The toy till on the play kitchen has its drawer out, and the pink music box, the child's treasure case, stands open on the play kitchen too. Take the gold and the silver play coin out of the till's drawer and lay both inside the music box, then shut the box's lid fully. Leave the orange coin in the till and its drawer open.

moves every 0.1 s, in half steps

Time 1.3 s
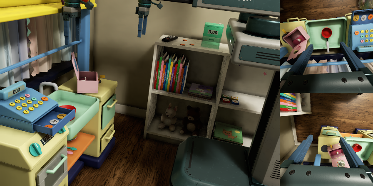C524 R509574597500600500475500403080e534511590 L435574524500600500475500403080e460511518

R502496499 L502494499
R514496502 L513494490
R535496508 L532494474
R557494513 L544494457500492500500
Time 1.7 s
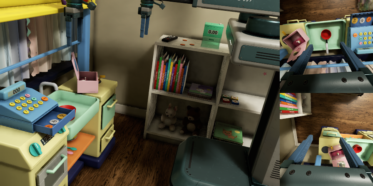C524 R514574598500600500475500403080e537511591 L440574520500600500475500403080e463511516

R575496518 L543494442500482500463
R583496520 L530494437500474500500
R585496520 L516494441500468500500
R583496520 L504494447500466500500
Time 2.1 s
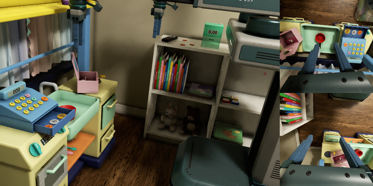C524 R531574602500600500475500403080e553511593 L445574507500600500496500400043e470511505

R583496520 L498494450500468500500
R572496517 L497494446500468500500
R553496513 L496494444500466500500
R530496508 L495494443500466500500
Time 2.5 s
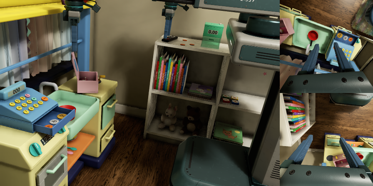C524 R544574606500600500475500403080e567511595 L444574496500600500521500402043e469511494

R512496503 L491496440498468501500
L491494435498468501500
L491494434500466500500
L490494432500466500500
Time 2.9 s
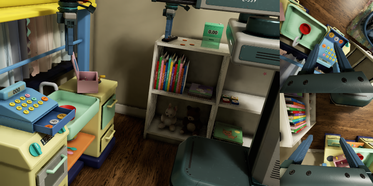C524 R545574606500600500475500403080e568511595 L442574482500600500544500410043e467511483

L490494432500468500500
L492494442500472500500
L495494456500478500500
L497494475498488501500
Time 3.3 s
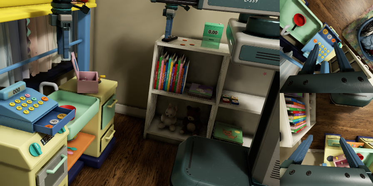C524 R545574606500600500475500403080e568511595 L440574471500600500560500420043e465511472

hold
hold
L502494499500500500500
R502500499 L502498499
R502508499e496512502 L500506500e494512501
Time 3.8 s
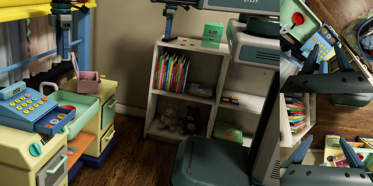C524 R545574606500600500475500403080e568511595 L440574470500600500561500421043e465511471

R503520501e496524502 L501518502e495524503
R503532501e496536502 L503530501e496536502
R502542499e496542500 L502540499e496542500
R500552500e496544500 L502550499e496544500
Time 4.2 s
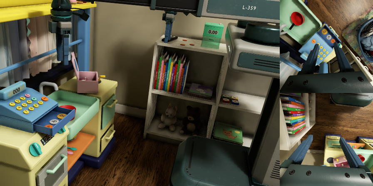C524 R545581606500600500475500403080e568518595 L440581470500600500561500421043e465518472

R500554500e494544501 L502552499e496544500
R503554501e496544502 L503552501e496544500
R502556499e496544502 L500554500e494544501
R502554499e496544500 L500552500e494544501
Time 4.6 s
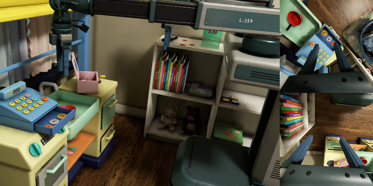C524 R545591606500600500475500403080e568528595 L440591470500600500561500421043e465528472

R502554499e496544500 L502552499e496544500
R503556501e496544502 L503554501e496544502
R500554500e496544502 L502552499e496544502
R500556500e496544500 L500554500e496544500
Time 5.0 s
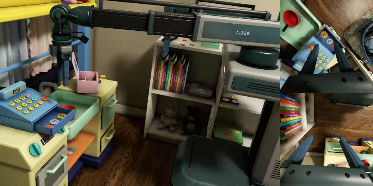C524 R545601606500600500475500403080e568538595 L440601470500600500561500421043e465538472

R502556499e496544500 L500554500e496544500
R503554501e496544502 L503552501e496544502
R502554499e496544502 L503552501e496544502
R500554500e496544500 L502552499e496544500
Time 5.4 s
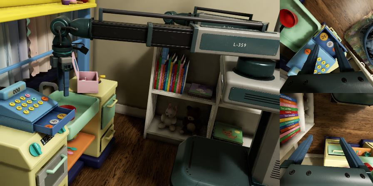C524 R545611606500600500475500403080e568548595 L440611470500600500561500421043e465548472

R500552500e496544500 L500550500e496544500
R502544499e496544502 L500542500e496544500
R502532499e498536501 L500530500e496536500
R502514499e496518502 L502512499e496518500
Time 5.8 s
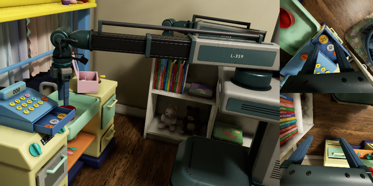C524 R545620606500600500475500403080e568557595 L440621470500600500561500421043e465557472

hold
hold
R501496502
hold
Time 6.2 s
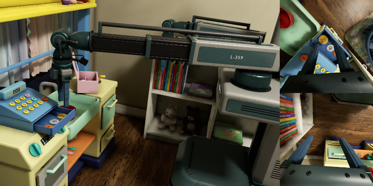C524 R545621606500600500475500403080e568558595 L440621470500600500561500421043e465558472

hold
L487496506500504500500
L477496509500508500500
L484496508
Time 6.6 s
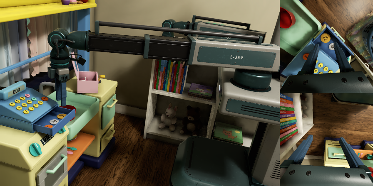C524 R545621606500600500475500403080e568558595 L437621471500600500558500419043e462558472

L495496503500502500500
hold
hold
R502498499
R502508499e496510500 L502506499e498510501
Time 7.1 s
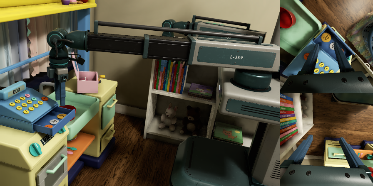C524 R545621606500600500475500403080e568558595 L436621471500600500558500418043e461558473

R500524500e496526500 L502522499e498526501
R500538500e496540500 L502538499e498540501
R500548500e496544500 L500546500e498544501
R502552499e498546501 L500550500e496546502
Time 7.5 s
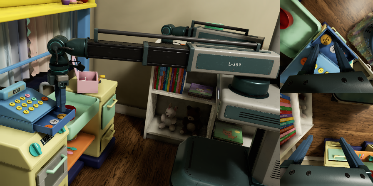C524 R545628606500600500475500403080e568565595 L436629471500600500558500418043e461565473

R502548499e498544501 L501546502e498544501
R502540499e496544502 L503538501e498544501
R500522500e496526502 L502520499e498526501
hold
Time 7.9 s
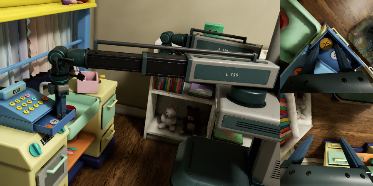C524 R545637606500600500475500403080e568574595 L437637472500600500558500418043e461574473

hold
L500494500500500500488
hold
hold
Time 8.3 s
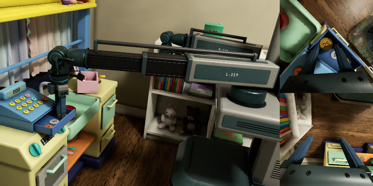C524 R545637606500600500475500403080e568574595 L436637471500600500558500418042e461574473

hold
hold
hold
L502496499500500500492
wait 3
R503490501e498494501 L500488500e498494501
R503476501e498480501 L500474500e498480501
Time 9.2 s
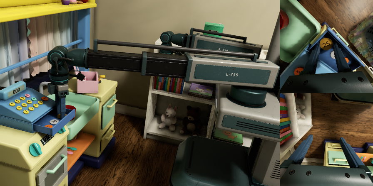C524 R545636606500600500475500403080e568573595 L436636471500600500558500418037e461573473

R502458499e496464500 L503456501e498464501
R500448500e496456500 L503446501e498456501
R500446500e496454500 L502444499e498454501
R500452500e496456502 L500450500e498456501
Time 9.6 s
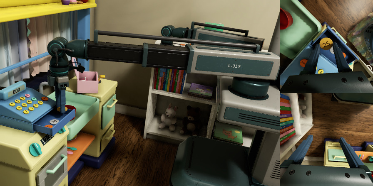C524 R545627606500600500475500403080e568564595 L437627472500600500558500418037e461564473

R502464499e497468499 L500462500e498468501
hold
hold
hold
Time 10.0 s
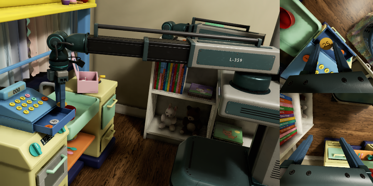C524 R545623606500600500475500403080e568560595 L436623472500600500558500418037e461560473

hold
L508494525500504500500
L513494551500506500500
L518494575500508500500
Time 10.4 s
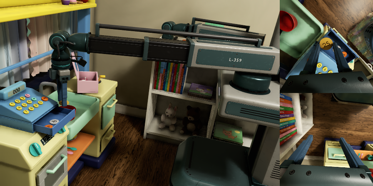C524 R545623606500600500475500403080e568560595 L438623477500600500556500417037e462560477

L522494592501508502500
L522494598501510502500
L520494599500510500500
L520494599500510500500
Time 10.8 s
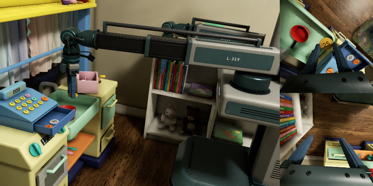C524 R545623606500600500475500403080e568560595 L442623497500600500550500413037e467560495

L520494599502510499500
L519494600502510499500
L516494599500510500500
L514494600500510500500
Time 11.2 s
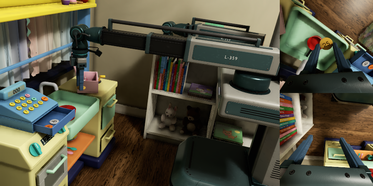C524 R545623606500600500475500403080e568560595 L445623519500600499543499410037e470560514

L512494600502510499500
L508494600502510499500
L505494599501510502500
L503494600501510502500
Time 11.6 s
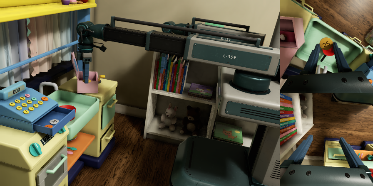C524 R545623606500600500475500403080e568560595 L447623541500600500536500407037e471560533

L501494599500510500500
L497494601500510500500
L497494601502510499500
L496494599502510499500
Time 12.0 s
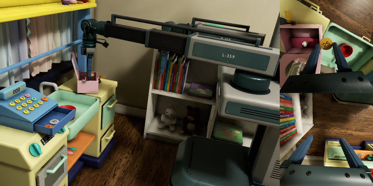C524 R545623606500600500475500403080e568560595 L446623563500600500529500404037e469560552

L496494599500510500500
L495494600501510502500
L495494596501508502500
L497494577502506499500
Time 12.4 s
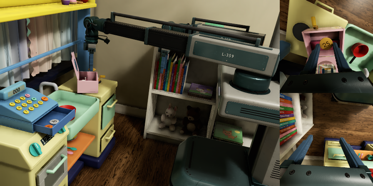C524 R545623606500600500475500403080e568560595 L445623584500600499522500403037e467560572

L498494552502506499500
L499494525
hold
hold
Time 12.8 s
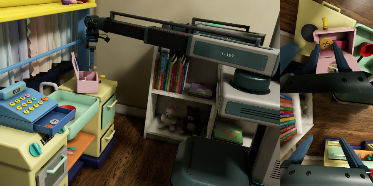C524 R545623606500600500475500403080e568560595 L444623591500600500520500402037e465560578

hold
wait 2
R502504499e496508500 L500502500e497508504
R502518499e496522500 L500516500e497522504
R500536500e496536500 L502534499e497536504
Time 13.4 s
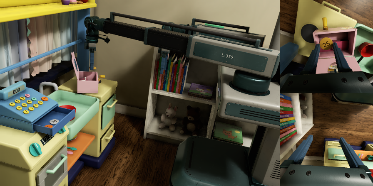C524 R545625606500600500475500403080e568562595 L444625591500600500520500402037e465562578

R500548500e496544500 L502546499e498544501
R500554500e496546500 L502552499e496546502
R502554499e496544500 L500552500e496544502
R502552499e496544500 L500550500e496544502
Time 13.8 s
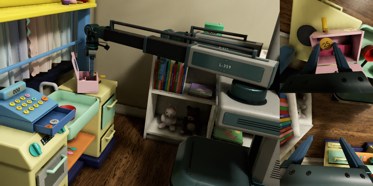C524 R545635606500600500475500403080e568572595 L444635591500600500520500402037e466572578

R502552499e496544500 L502550499e496544502
R500554500e496544500 L502552499e498544501
R500548500e496544500 L502546499e496544502
R501536497e496540500 L500534500e496540502
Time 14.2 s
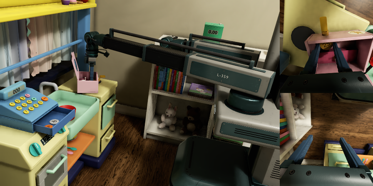C524 R545645606500600500475500403080e568582595 L444645591500600500520500402037e466582578

R501518497e497522499 L499516498e496522502
hold
hold
hold
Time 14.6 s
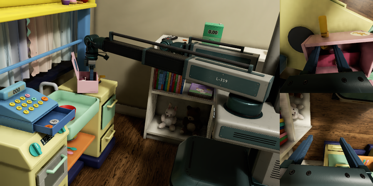C524 R545648606500600500475500403080e568585595 L444648591500600500520500402037e465585578

L502494499
L502494499500500500510
L502494499500500500508
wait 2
L500494500
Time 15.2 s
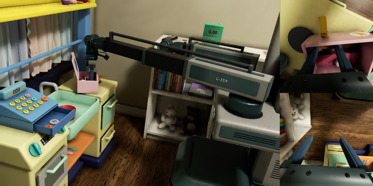C524 R545648606500600500475500403080e568585595 L444648591500600500520500402045e465585578

hold
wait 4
R500488500e496492502 L502486499e499492503
R500474500e496478502 L502472499e499478503
R502458499e496464502 L500456500e497464504
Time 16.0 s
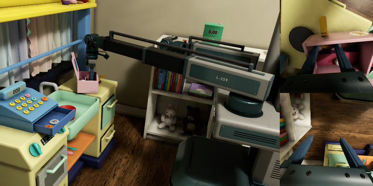C524 R545646606500600500475500403080e568583595 L444646591500600500520500402045e466583578

R502446499e498456501 L500444500e496456502
R502438499e496454502 L500436500e496454502
R500440500e496456500 L502436499e498456501
R500438500e496456500 L502436499e498456501
